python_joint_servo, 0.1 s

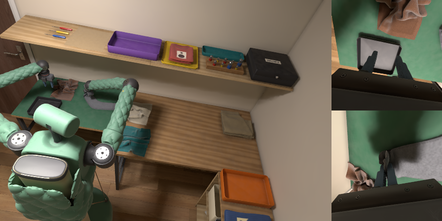R joints 106 9 -126 88 86 -35 134, 878 159 37, 37 32 -87, -66 -57 -49, 6. L joints 98 65 -92 106 94 -93 40, 744 426 192, 0 0 -100, -1 -100 0, 48. Torso joints 571. Base. Camera -589 -500 1547, 68 -5 -73, 9 -99 15
right.servo_j([1.855, 0.164, -2.194, 1.533, 1.507, -0.603, 2.333])
right.gripper.move(0.006)
left.servo_j([1.708, 1.134, -1.613, 1.843, 1.636, -1.629, 0.697])
left.gripper.move(0.048)
torso.move(0.571)
base.move(0.000, 0.000, 0.000)

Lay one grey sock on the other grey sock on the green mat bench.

right.servo_j([1.810, 0.230, -2.144, 1.605, 1.206, -0.558, 2.534])
right.gripper.move(0.004)
